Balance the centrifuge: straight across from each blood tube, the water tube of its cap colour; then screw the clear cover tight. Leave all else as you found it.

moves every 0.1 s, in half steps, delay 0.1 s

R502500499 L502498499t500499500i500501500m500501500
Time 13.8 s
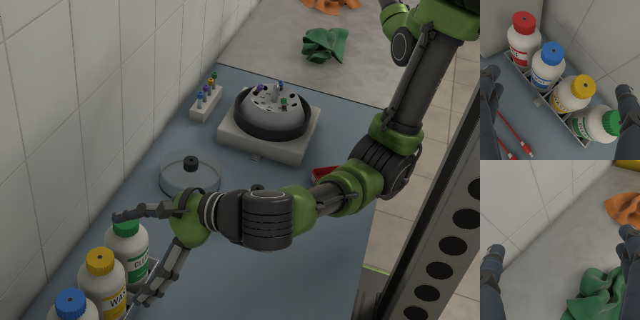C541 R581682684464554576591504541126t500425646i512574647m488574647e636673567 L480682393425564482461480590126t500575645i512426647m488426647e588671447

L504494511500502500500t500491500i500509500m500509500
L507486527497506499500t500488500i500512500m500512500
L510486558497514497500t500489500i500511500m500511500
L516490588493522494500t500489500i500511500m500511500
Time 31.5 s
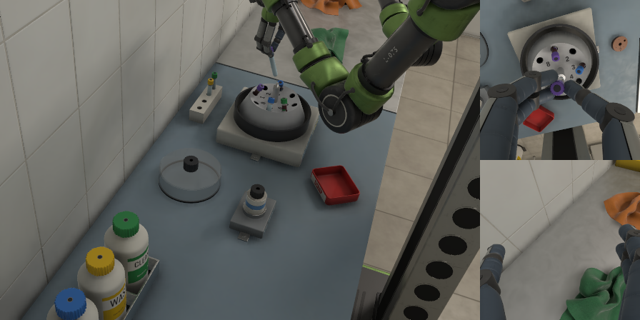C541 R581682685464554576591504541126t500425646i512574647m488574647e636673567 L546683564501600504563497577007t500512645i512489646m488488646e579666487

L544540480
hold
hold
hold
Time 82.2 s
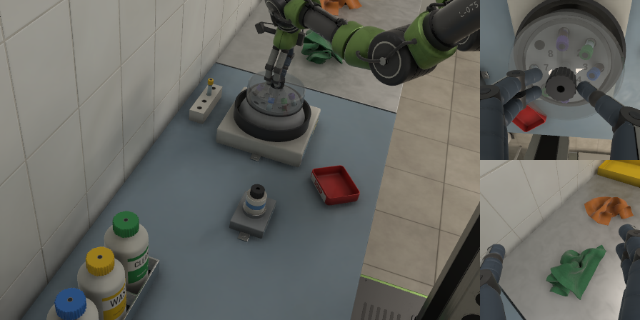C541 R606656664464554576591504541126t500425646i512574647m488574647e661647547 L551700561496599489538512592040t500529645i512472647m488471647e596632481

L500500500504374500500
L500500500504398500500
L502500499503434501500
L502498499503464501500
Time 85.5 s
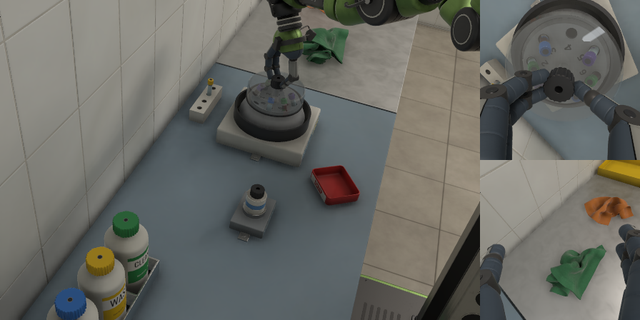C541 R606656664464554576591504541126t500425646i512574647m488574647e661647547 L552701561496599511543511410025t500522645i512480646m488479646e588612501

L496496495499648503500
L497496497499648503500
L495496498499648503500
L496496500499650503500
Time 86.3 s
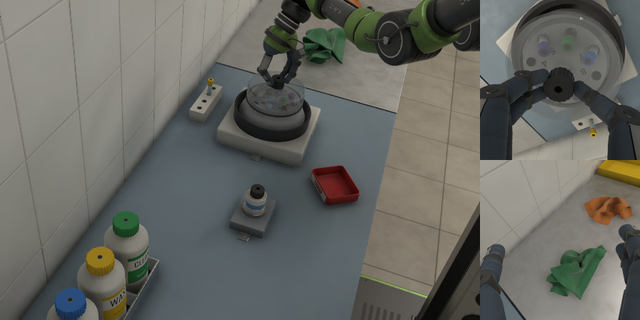C541 R606656664464554576591504541126t500425646i512574647m488574647e661647547 L551701561511599504410512459025t500522645i512480646m488479646e599627491

L500496500501622504500
L500496500501604502500
L500496500501590502500
L502496499501578502500
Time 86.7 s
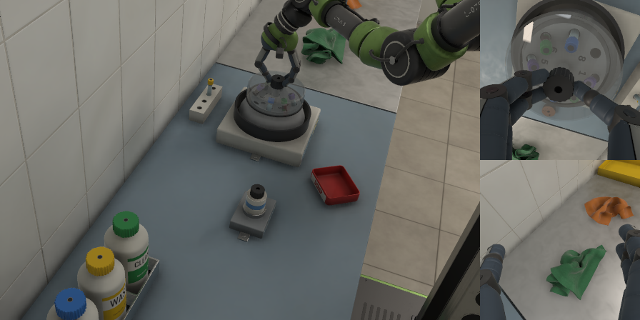C541 R606656665464554576591504541126t500425646i512574647m488574647e661647547 L551701561511599497403511521025t500522645i512480646m488479646e602633483

L502496499503568501500
L502496499503558501500
L501498497500550500500i500523491
L500498496500534500500
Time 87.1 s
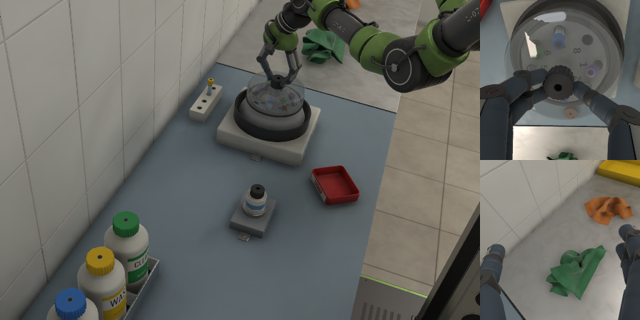C541 R606656665464554576591504541126t500425646i512574647m488574647e661647547 L551701562509599494416510553025t500521644i512478647m488481646e603635480

Li500525489m500518492
hold
hold
hold
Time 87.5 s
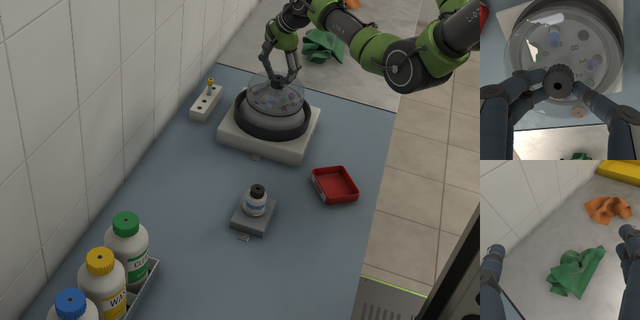C541 R607656665464554576591505541126t500425646i512574647m488574647e661647547 L552701562508599494422510562025t500521644i512477647m488482646e603635479

hold
Lt500487496i500514496m500509497
Lt500501500i500501500m500500501
L498498490500500500500t500501500i500499500m500499500
Lt500502500i500498500m500497500
L498500490500498500500t500503499i500497499m500497499
L499496492500496500500t500508500i500493499m500491499
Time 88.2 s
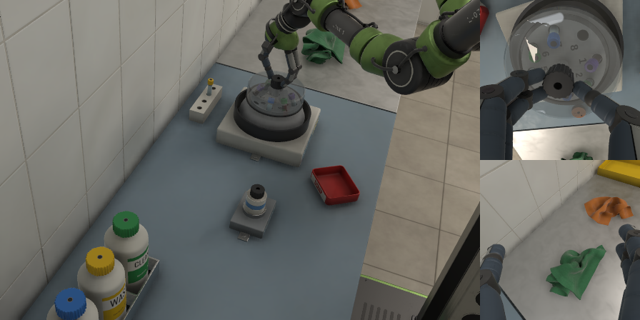C541 R607656665464554576591505541126t500425646i512574647m488574647e661647547 L551701562508600494422510562030t500524645i512475647m488478647e603635479

L501482493503496503500t500517500i500486499m500481499
L504466494509498505500t500515501i500486500m500480500
L508450488517500510500t500510501i500491500m500488500
L514440477523500514500m500496500
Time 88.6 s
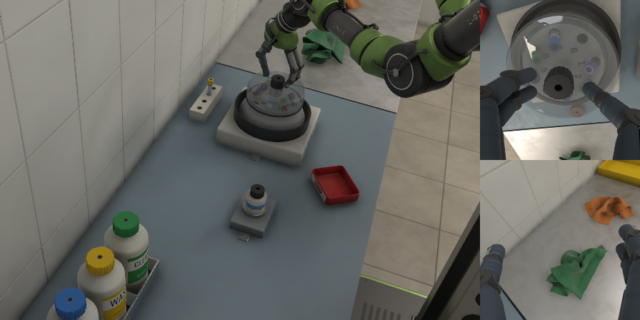C541 R606656664464554576591504541126t500425646i512574647m488574647e661647547 L551699561507600496421508561058t500538645i512463647m488462646e604636477

L526444457529500519500
L534450441533500519500t500501500m500501500
L542458432534500521500
L543462429533500519500
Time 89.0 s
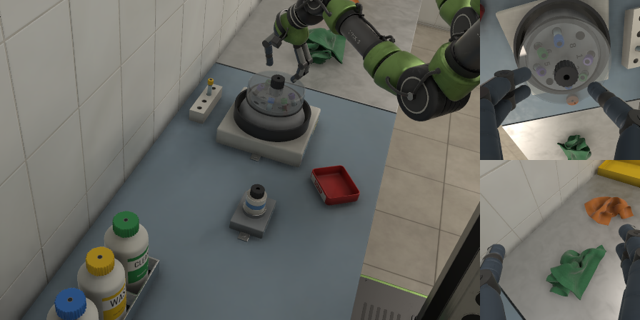C541 R606656665464554576591505541126t500425646i512574647m488574647e661647547 L554691557498600510421493561066t500541646i512460647m488458646e611642465

L538470439528500517500
L530478451523500514500
L518486469
hold
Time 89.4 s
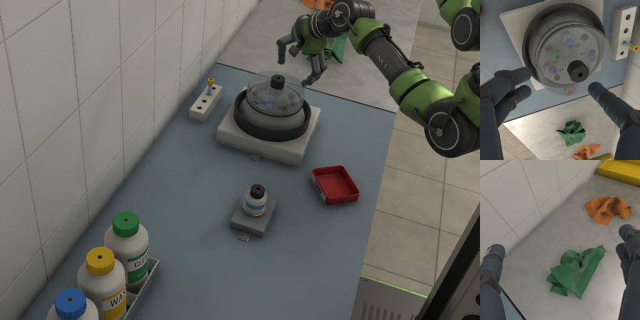C541 R607656664464554576591505541126t500425646i512574647m488574647e661647547 L559686548489596526423475559066t500542645i512460647m488459646e620647448

hold
hold
hold
hold
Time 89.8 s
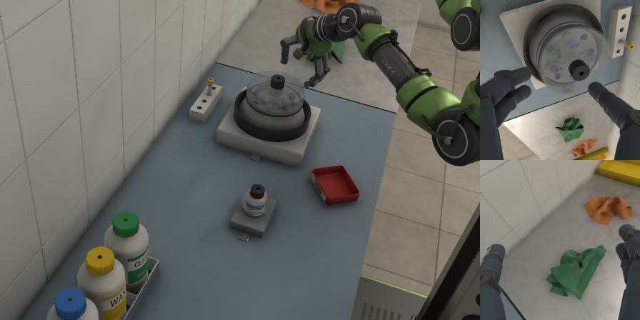C541 R606656665464554576591504541126t500425646i512574647m488574647e661647547 L560685546487595528423472558066t500542645i512460647m488459646e622647445

hold
hold
L503500497
hold
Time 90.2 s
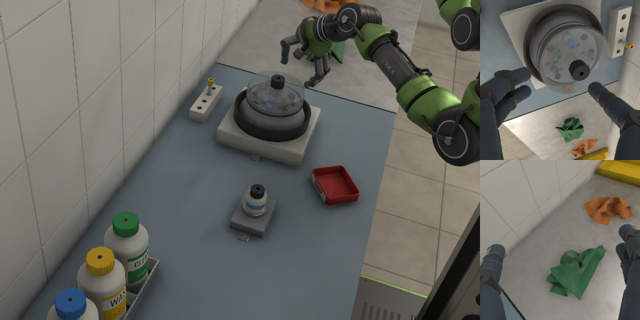C541 R606656664464554576591504541126t500425646i512574647m488574647e661647547 L560685546487595528423472558066t500542645i512460647m488459646e622647445

hold
L501500497
hold
hold
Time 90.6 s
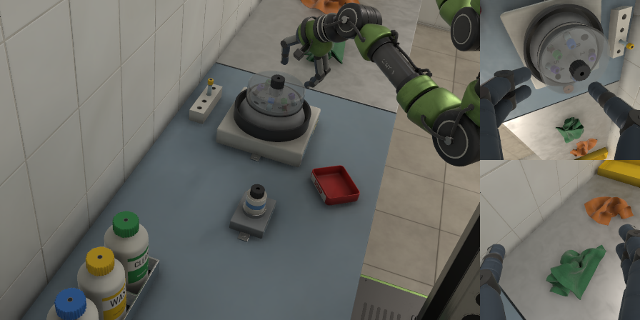C541 R606656665464554576591504541126t500425646i512574647m488574647e661647547 L560685546487595528423472558066t500542645i512460647m488459646e622647445

done
